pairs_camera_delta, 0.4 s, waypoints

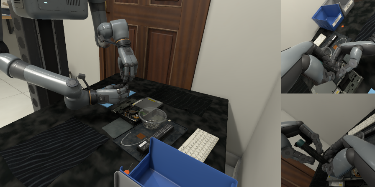R -76 -29 781, 52 -34 78, 85 28 -44, 7, tips 17 33 123, 24 58 125, 6 57 125, -13 50 121. L -71 -69 764, -11 85 51, -54 -48 69, 14, tips 16 -29 124, 25 -59 125, 6 -59 125, -13 -40 67. Base. Camera 960, 7 -90 -44

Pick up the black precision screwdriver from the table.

R: position x=+0 y=+0 z=+0 grip=-7 thumb thumb_x=+6 thumb_y=+37 thumb_z=-19 index index_x=-2 index_y=-24 index_z=-12 middle middle_x=+0 middle_y=-14 middle_z=-7 ring ring_x=+0 ring_y=-2 ring_z=-1 | L: position x=+0 y=+0 z=+0 grip=-14 thumb thumb_x=+4 thumb_y=-33 thumb_z=-13 index index_x=-1 index_y=+14 index_z=-5 middle middle_x=+0 middle_y=+12 middle_z=-7 ring ring_x=+0 ring_y=+0 ring_z=-3 | base forward=+0 left=+0 turn_left=+0.0
